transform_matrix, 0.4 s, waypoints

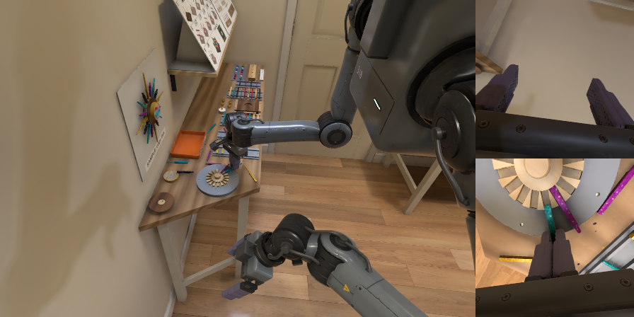R 373 -286 36, 0 0 -100, 71 -71 0, 6. L 330 210 156, 56 0 -83, 0 100 0, 94. Base. Camera 305 520 794, 5 -74 -67, -100 -9 3
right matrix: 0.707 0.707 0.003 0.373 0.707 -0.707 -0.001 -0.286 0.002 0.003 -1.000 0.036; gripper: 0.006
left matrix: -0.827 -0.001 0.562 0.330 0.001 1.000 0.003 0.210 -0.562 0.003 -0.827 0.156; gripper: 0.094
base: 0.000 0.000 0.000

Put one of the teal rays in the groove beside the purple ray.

right matrix: 0.707 0.707 0.004 0.382 0.707 -0.707 -0.001 -0.276 0.002 0.003 -1.000 0.028; gripper: 0.016
